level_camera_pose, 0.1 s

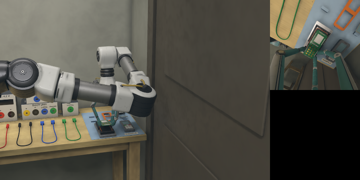R -102 556 1393, 6 99 -15, 96 -2 28, 35, tips 0 -45 199, 12 8 200, -11 7 201. Base. Camera 1407, 0 28 96, 100 -1 0
R474639598506599485596498528035t500500500i500500500m500500500 B500500500

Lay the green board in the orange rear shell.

R474640599507599485595498530020t500507500i496494498m503496499
